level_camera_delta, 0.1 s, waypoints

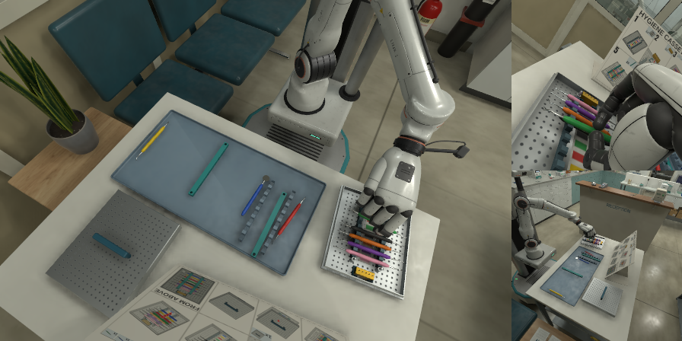R 326 640 192, -15 94 -30, -39 -34 -85, 0, tips 24 55 154, 26 79 157, 9 64 89, -14 61 80, -31 60 73. Base. Camera 682, 4 88 47, 100 -4 0

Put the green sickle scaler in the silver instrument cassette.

R501502500499499499501t500507497i501494497m500500500r500500500l501500501 B500500500
